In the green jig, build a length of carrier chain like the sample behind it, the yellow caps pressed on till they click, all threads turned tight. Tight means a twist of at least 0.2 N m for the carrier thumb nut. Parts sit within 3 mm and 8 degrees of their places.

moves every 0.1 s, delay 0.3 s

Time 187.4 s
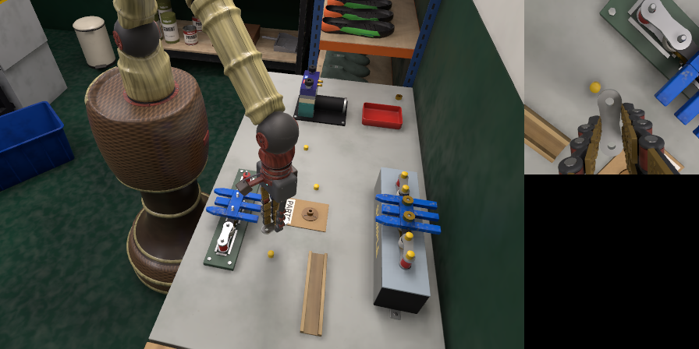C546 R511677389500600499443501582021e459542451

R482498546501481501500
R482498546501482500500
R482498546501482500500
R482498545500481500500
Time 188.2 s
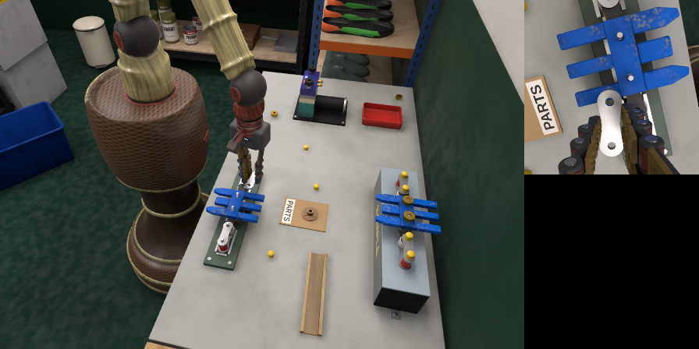C546 R496676427501600499408501539021e448527473

R495498511501496500500
R498499505
R499499501500499500500
hold
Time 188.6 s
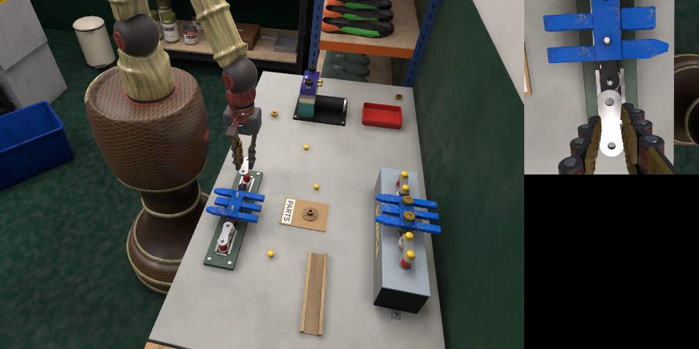C546 R491676440500600500403500523021e444523481

hold
R499499498
R498501493
R497505490
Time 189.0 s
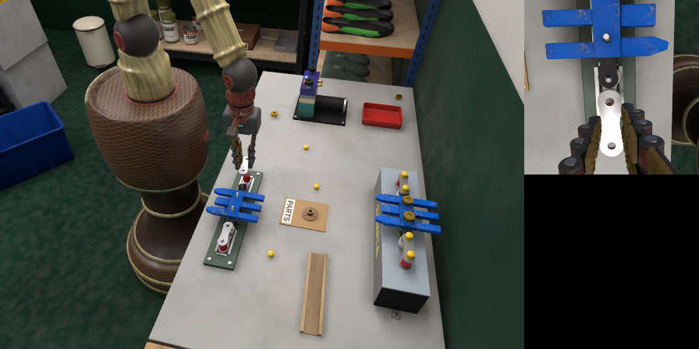C546 R491677440500600500402500521021e444523481

R497507491
R497509494
R498509498
R499508500
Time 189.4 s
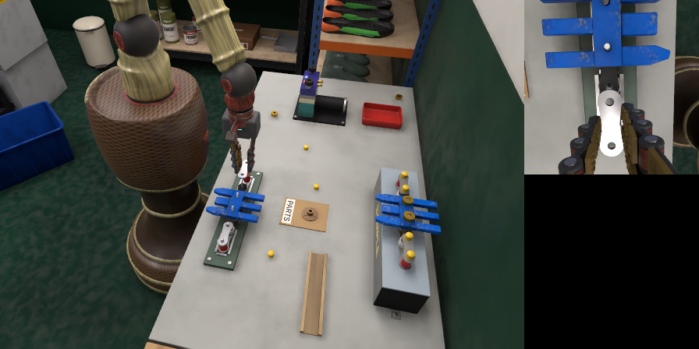C546 R490679437500600500402500521021e444524479

R499508501
R499508501
R500508501
R499505501
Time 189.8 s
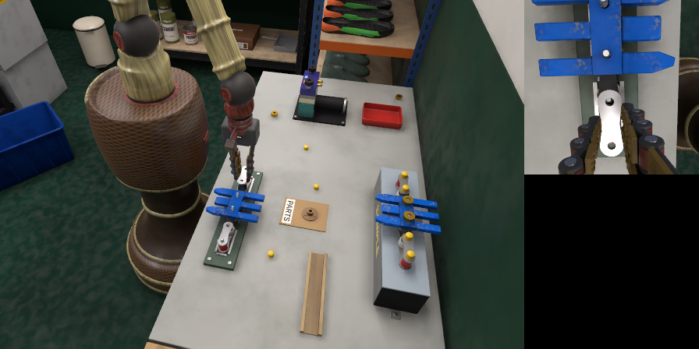C546 R490683435500600500402500521021e447527476

R499501501
hold
hold
hold
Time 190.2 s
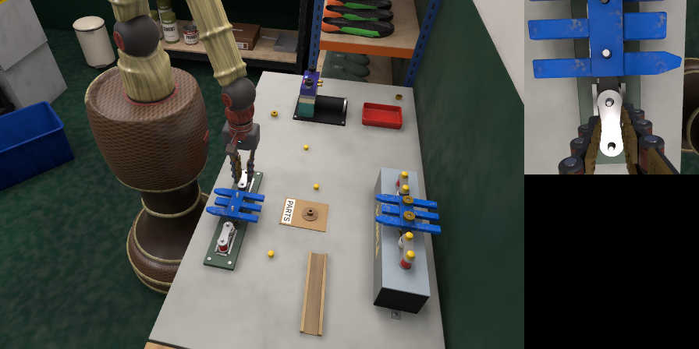C546 R490686435500600500402500521021e449529474

hold
R500499500
R500499499
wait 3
R499498501500500500513
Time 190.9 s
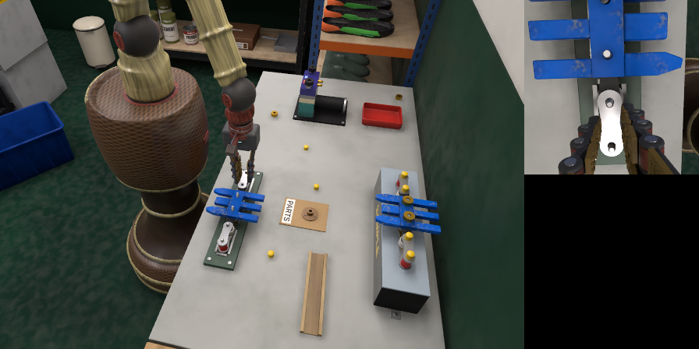C546 R490687435500600500402500521021e449529474

hold
hold
hold
hold
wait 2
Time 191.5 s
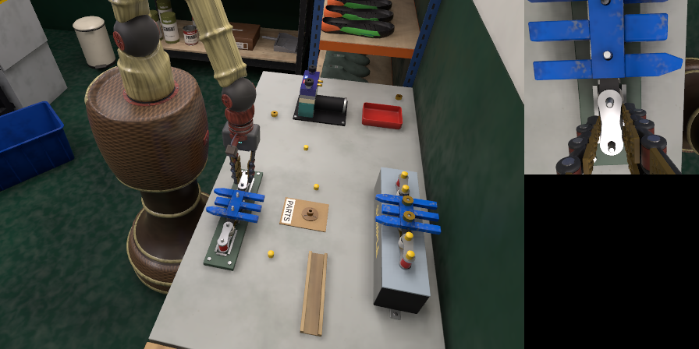C546 R490687435500600500402500521027e449529474

hold
R499491501
R500483501
R506477501
R514477502
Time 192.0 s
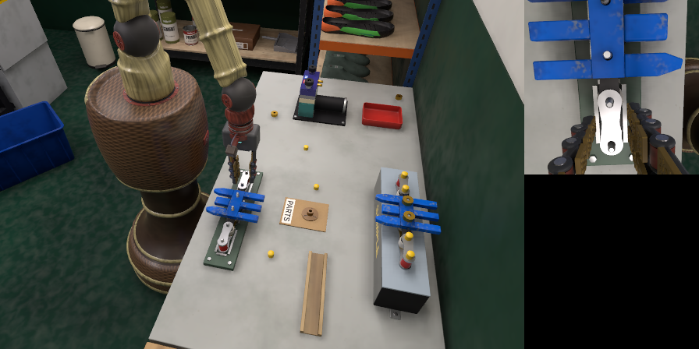C546 R490686435500600500402500521034e449529474

R528485502
R539495502
R548501501
R550501502
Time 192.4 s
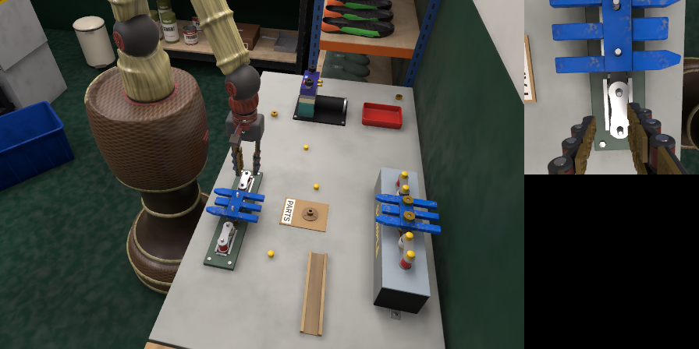C546 R494678435500600500402500521034e446525478

R549501503
R548501502
R547507502
R546513502
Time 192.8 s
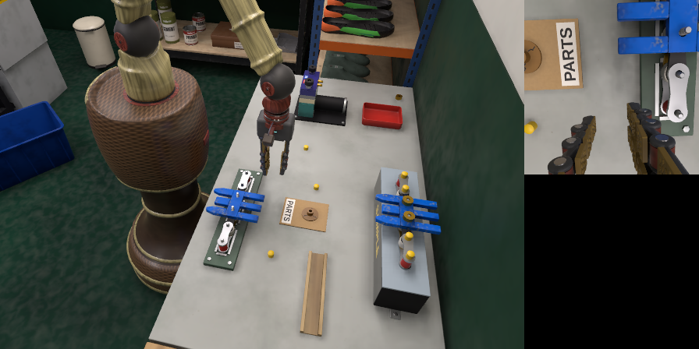C546 R515679436499600500402499521034e457530476

R542515502
R535514502
R525509502
R514505501
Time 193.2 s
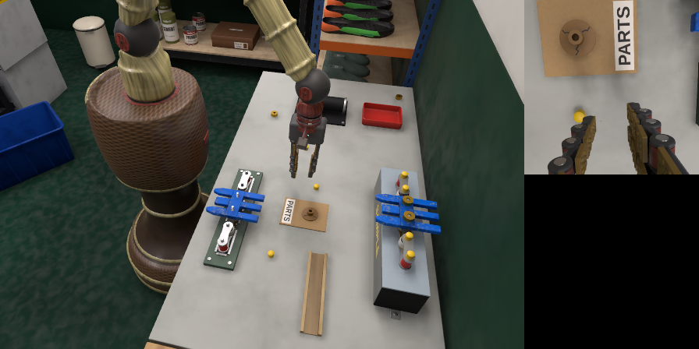C546 R535683436499600500402499521034e470538474

R505501501
hold
hold
hold
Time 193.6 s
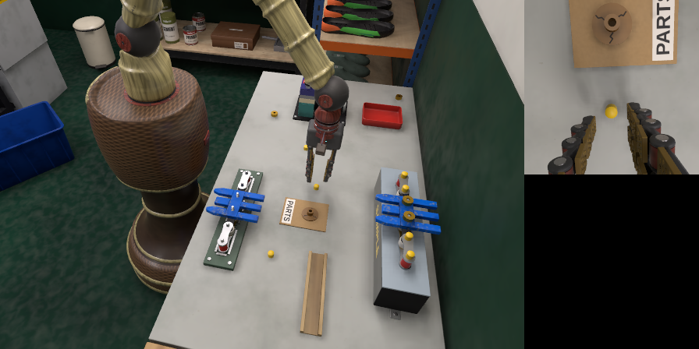C546 R545687437499600500402499521034e478545473

R499504499
R498510498
R498516499
R499518500
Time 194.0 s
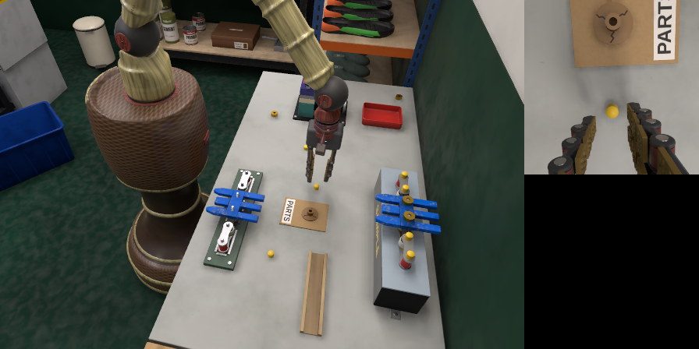C546 R545687437500600500402500521034e478545473

R499515501
R499509501
hold
hold
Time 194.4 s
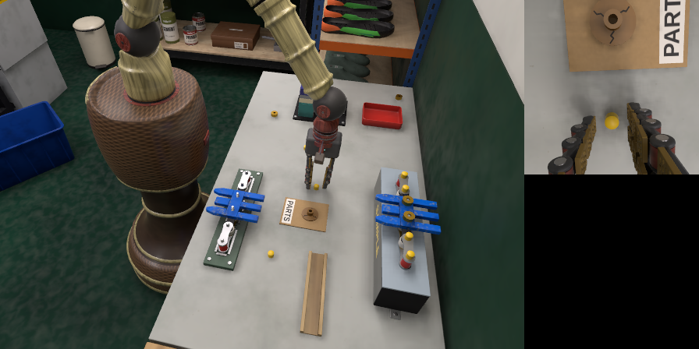C546 R545695436500600500402500521034e481549471

R499498500500500500466
hold
R500498501
hold
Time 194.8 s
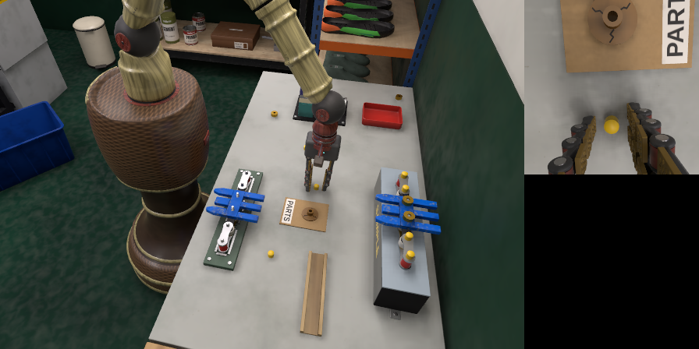C546 R545697436500600500402500521034e482550471

hold
hold
hold
hold
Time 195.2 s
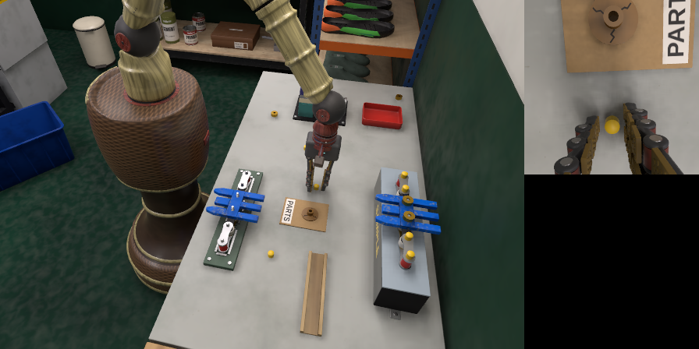C546 R545697436500600500402500521022e482550471

hold
hold
hold
hold
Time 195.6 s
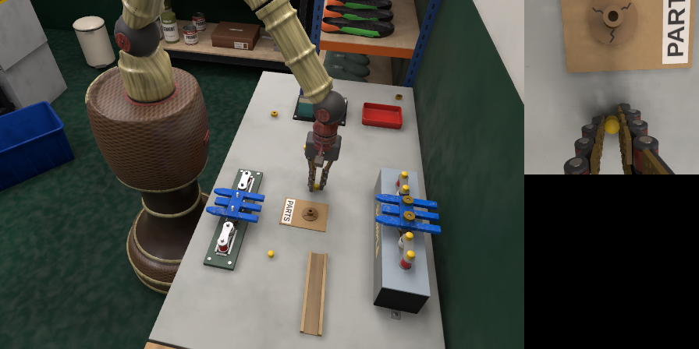C546 R545697436500600500402500521014e482550471

R499489501
R497479501
R489469502
R477466504
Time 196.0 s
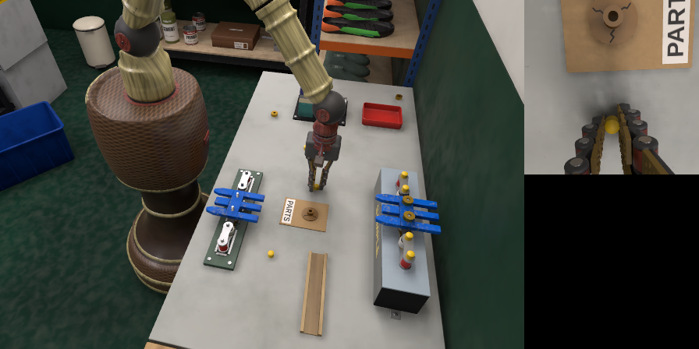C546 R545697436500600500402499521014e482550471

R464468506
R453474508500500500500
R448482509
R446487509
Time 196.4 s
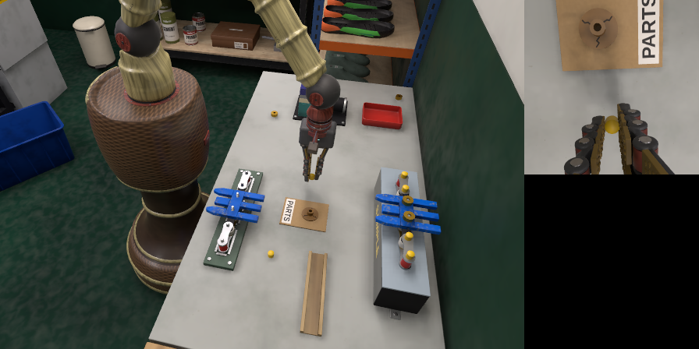C546 R538684437500600500402500521014e475542474

R446492509
R445496509
R448497509
R454497508
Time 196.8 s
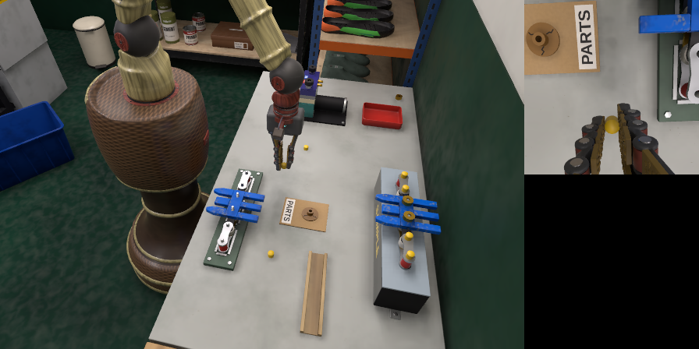C546 R516677440501600500402501521014e459530478

R466498506
R479499504
R491499502
R497499501
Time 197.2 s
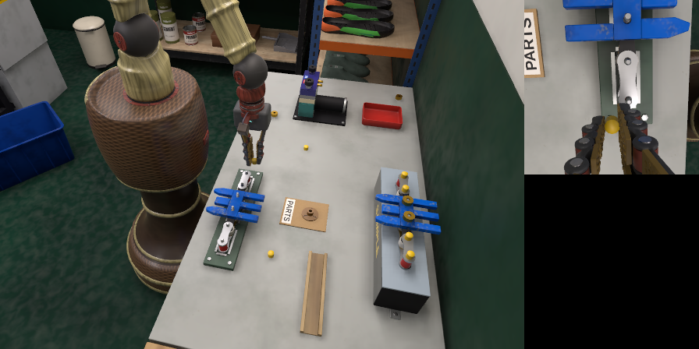C546 R496676444501600500402501522014e447524482

hold
hold
R497502496
R497505492
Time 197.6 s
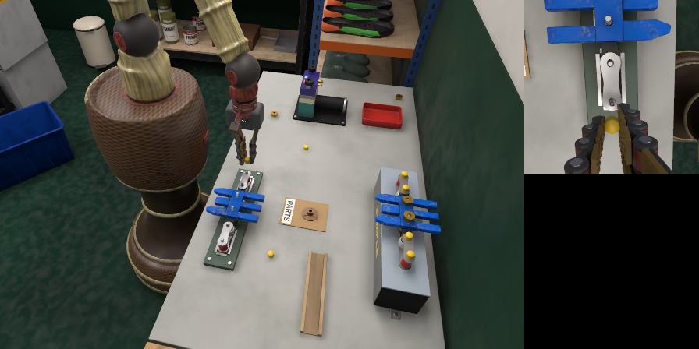C546 R492676444500600500402500521014e444523483

R497509492
R498510494
R499509497
R500508500
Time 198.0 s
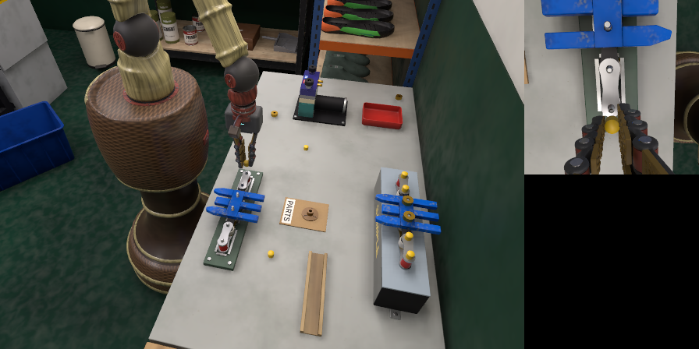C546 R492678442500600500402500521014e445523482

R499507501
R499506501
R499503501
hold
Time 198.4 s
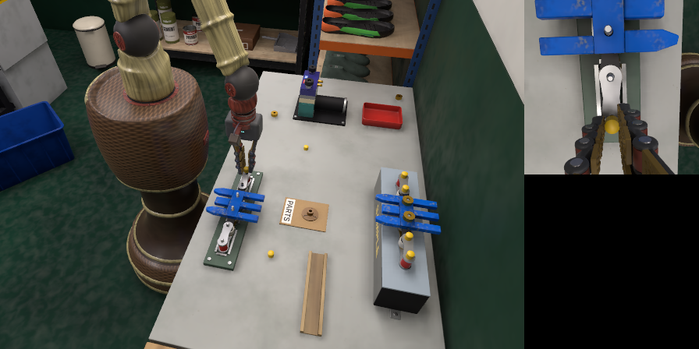C546 R492683441500600500402500521014e447526479

hold
R499499501500500500512
hold
hold
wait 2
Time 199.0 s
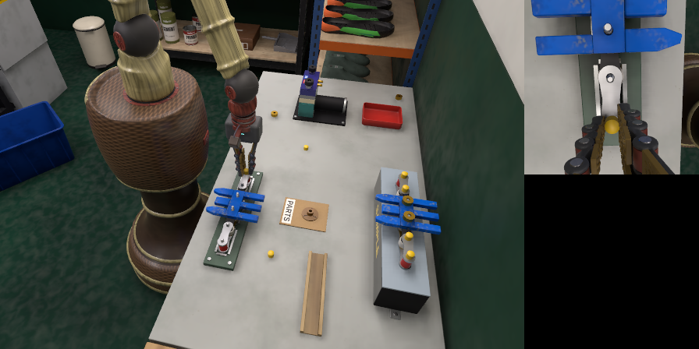C546 R492684441500600500402500521014e448527478

hold
hold
hold
R499497501
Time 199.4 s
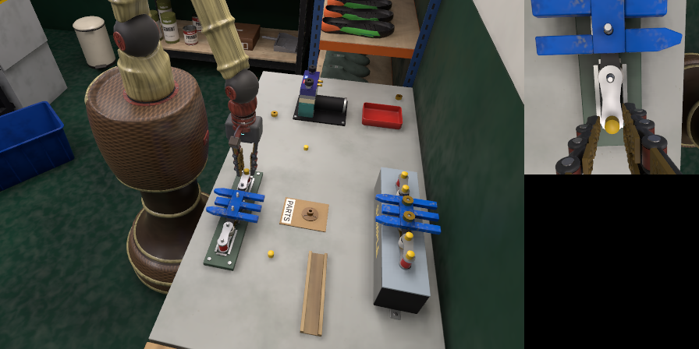C546 R492685441500600500402500521026e448527478

R499492501
R499487501
R497487501
R495491501
R496495501
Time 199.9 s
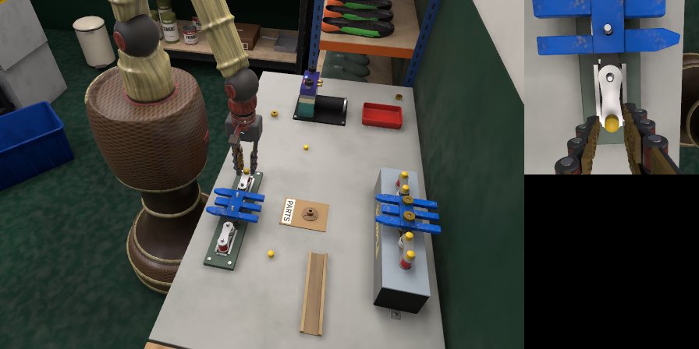C546 R492683441500600500402500521026e448527478

hold
hold
R499498501500500500474
R499498501
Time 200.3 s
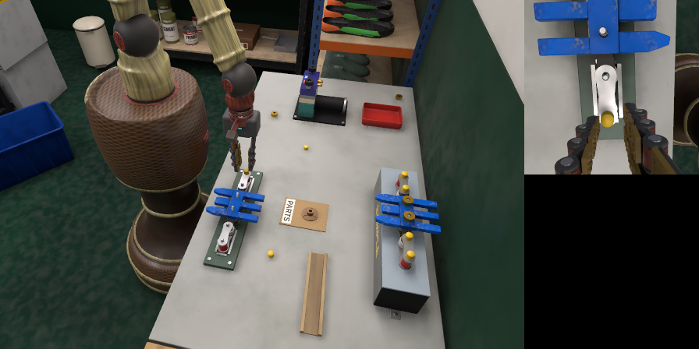C546 R490680441500600500402500521026e445525480

hold
hold
hold
hold
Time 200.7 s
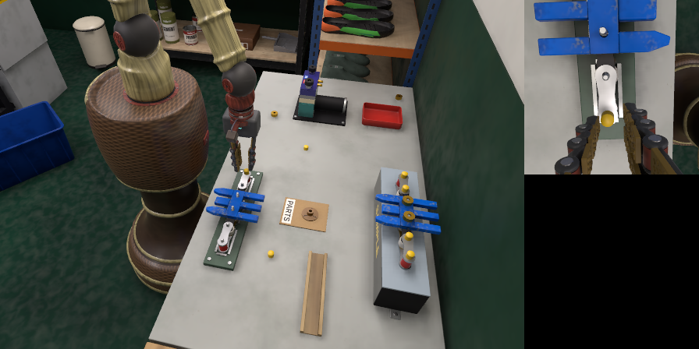C546 R490680441500600500402500521026e445525480

hold
hold
R499499500
R499503500
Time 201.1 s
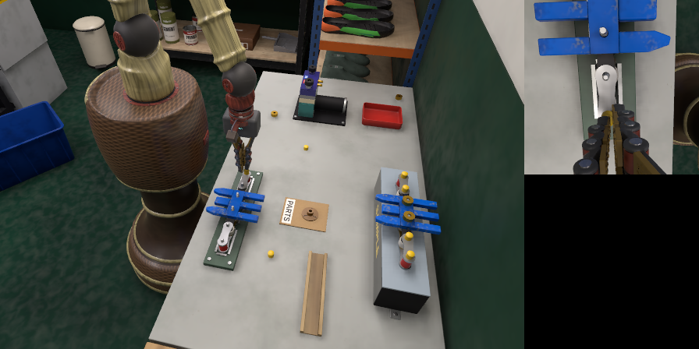C546 R490680441500600500402500521000e445525480

R499508501
R499510501
R500510501
R499511501
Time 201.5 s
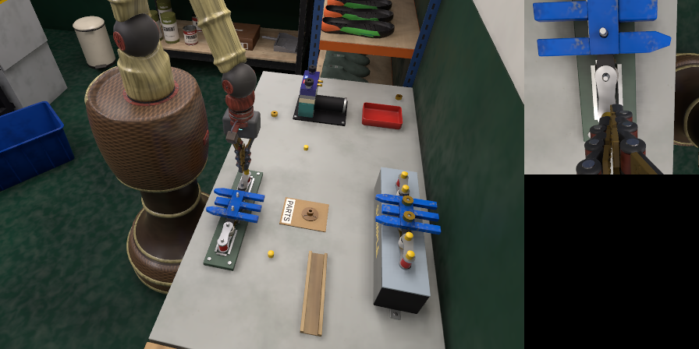C546 R490681441500600500402500521000e446525480

R499513501
R499514501
hold
hold
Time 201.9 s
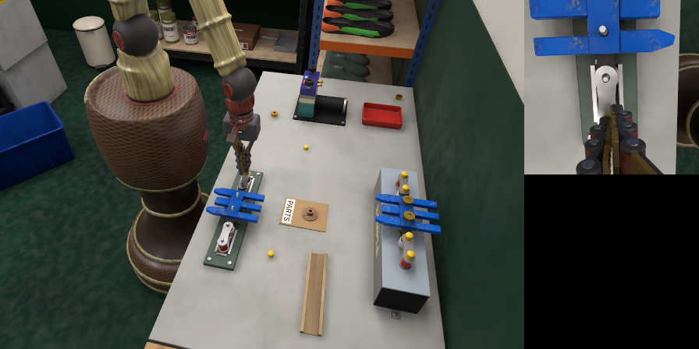C546 R490683441501600500402501521000e447526478

R498506501
R499497501500500501530
R501486503
R505476506
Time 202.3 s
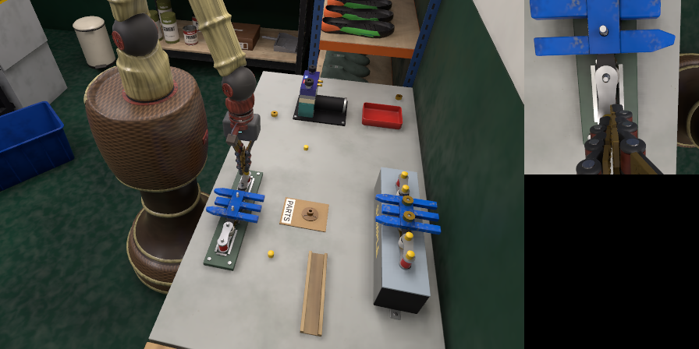C546 R490683441501600500402501521000e447527478

R513480514
R523492523
R533501529
R539502531
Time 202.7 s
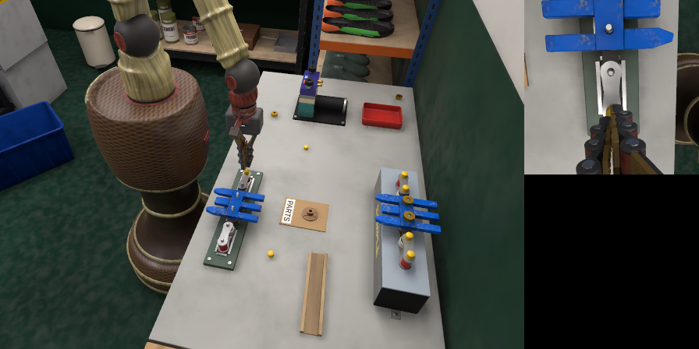C546 R493677442500600500402500521000e445524481

R540502533
R539501534
R539502534
R539504533
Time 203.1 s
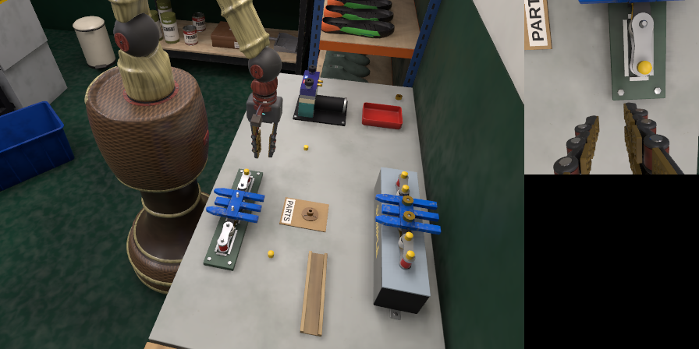C546 R507678455499600499402499521032e451525486

R539509532
R538513531
R534515528
R528514524
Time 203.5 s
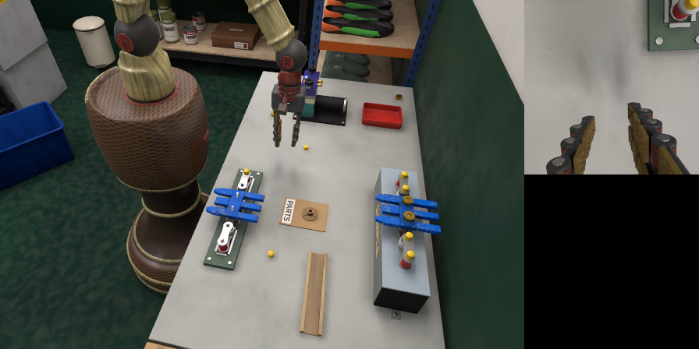C546 R524680469499600499402499522036e461528491

R519510517
R511506510
R505501503
R501499500501500499500
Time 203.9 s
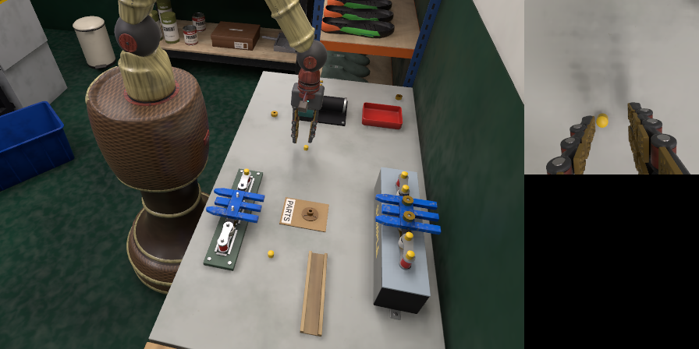C546 R538686480499600499402499521036e473535495

hold
hold
hold
R499499500
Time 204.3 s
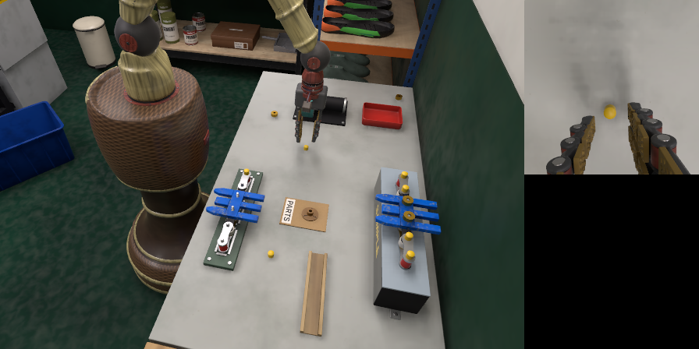C546 R540687482500600500402500521036e475536496

R499499499
hold
R499499499
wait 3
R499504499
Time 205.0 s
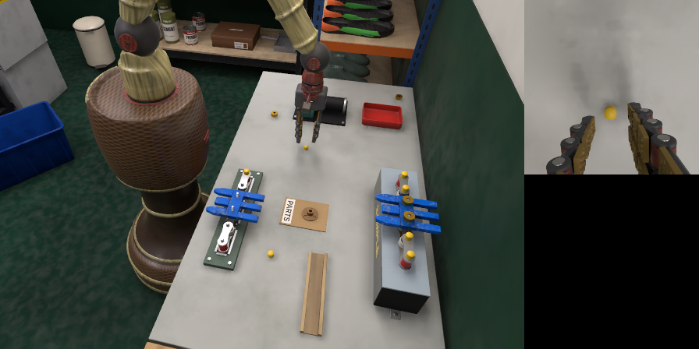C546 R540688482500600500402500521036e475537496

R500510498
R500516499
R500518499
R499515500
R499509500
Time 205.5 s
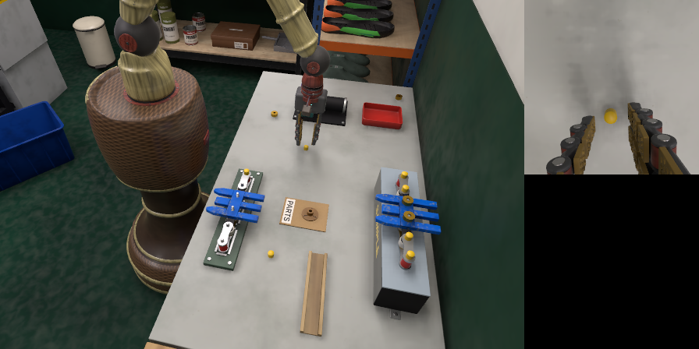C546 R540691481500600500402500521036e477538496

hold
hold
R499498499
R499499499500500500464
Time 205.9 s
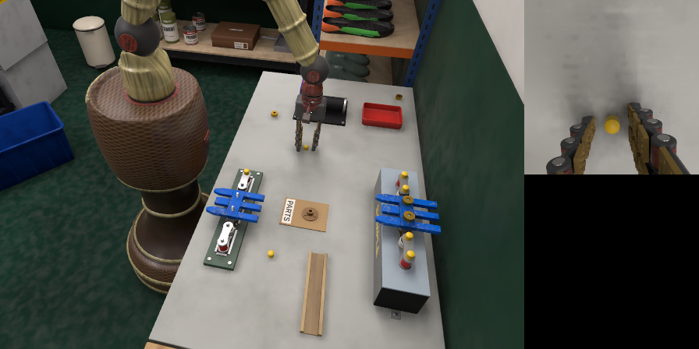C546 R540697481500600500402500521036e480542495

hold
hold
hold
hold
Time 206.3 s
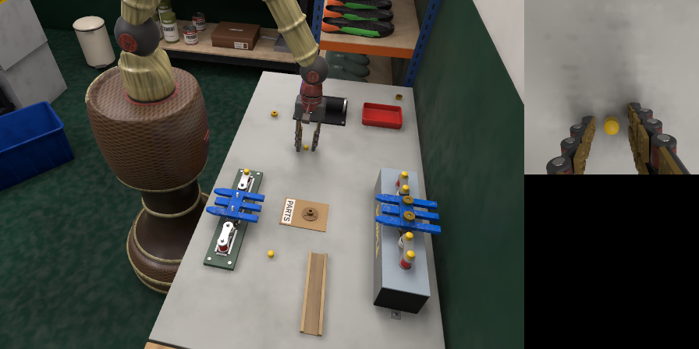C546 R540697481500600500402500521036e480542495

hold
hold
hold
hold
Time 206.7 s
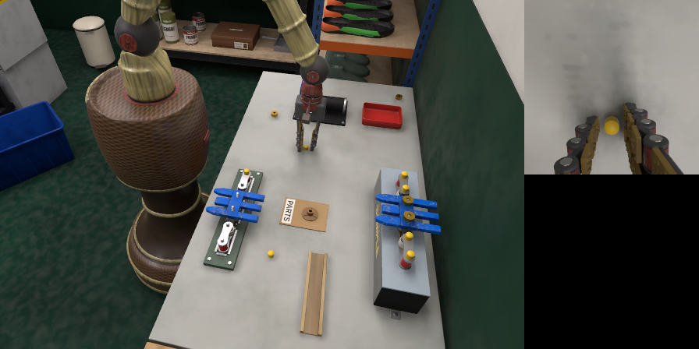C546 R540697481500600500402500521023e480542495

hold
hold
hold
hold
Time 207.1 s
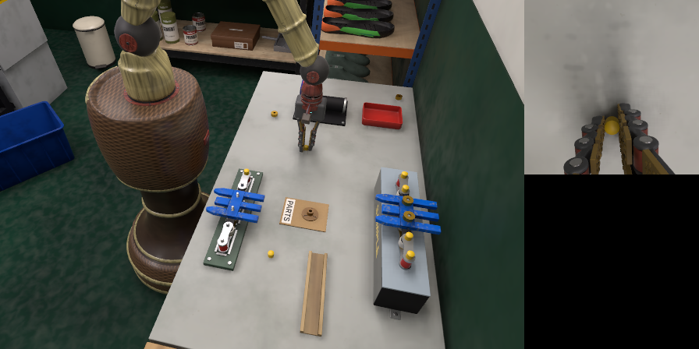C546 R540697481500600500402500521014e480542495

hold
R499490500
R498481499
R493471494
R485467487
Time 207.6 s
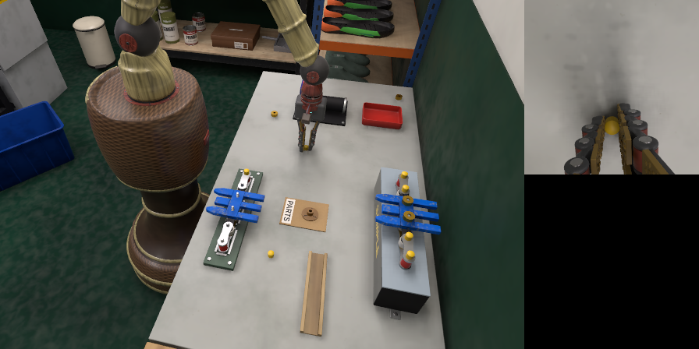C546 R540697481500600500402500521014e480542495

R476468477
R468474470
R465481465
R463486464
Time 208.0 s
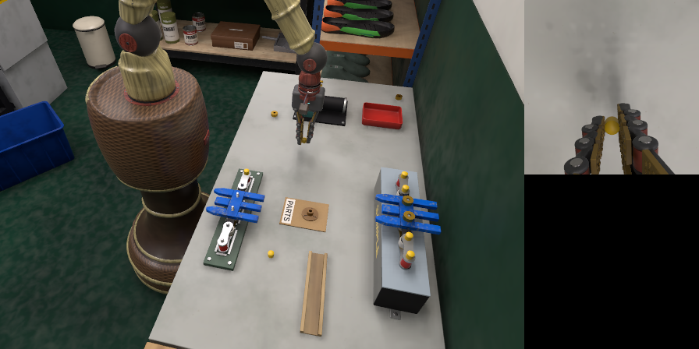C546 R537685478500600500402500521014e473535495

R462491463
R461495463
R461498463
R461498463
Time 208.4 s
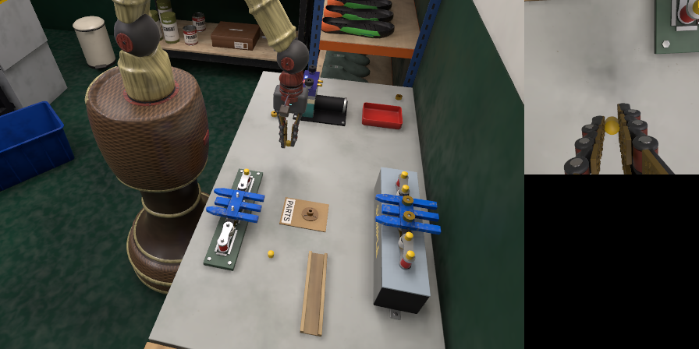C546 R522678463501600501402500521014e461528490

R461498463
R462498464
R465499467
R469499471
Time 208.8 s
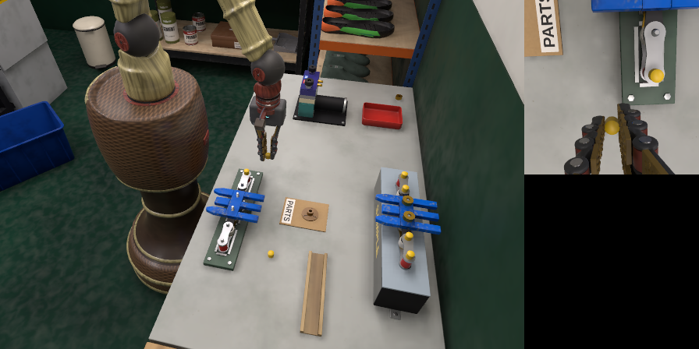C546 R506677447501600501402500521014e452525484

R477499479
R486498487
R493498495
hold
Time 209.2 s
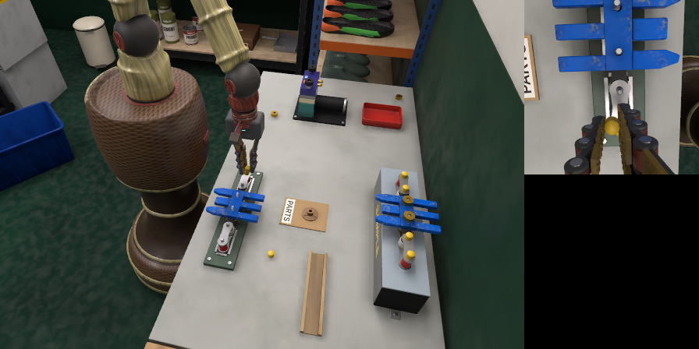C546 R492677434501600501402500522014e445524478

hold
hold
hold
hold
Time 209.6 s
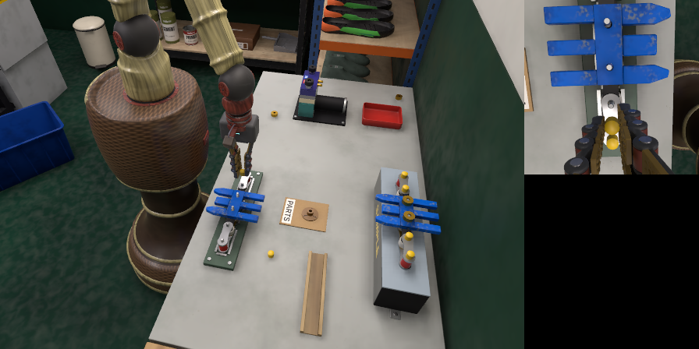C546 R489676432500600500402500521014e444524477

hold
hold
R500498502
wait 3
R498502496
R497505492
R497509492
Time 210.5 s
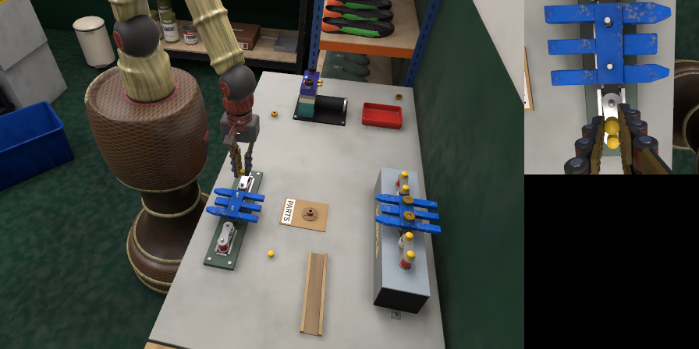C546 R490676432500600500402500521014e444524477

R498510495
R499509498
R499508501
R499507502
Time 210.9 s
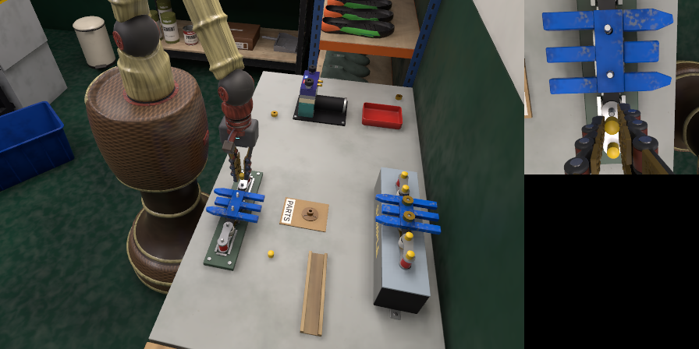C546 R489679429500600501402500522014e445526474

R499506502
R499503501
hold
hold
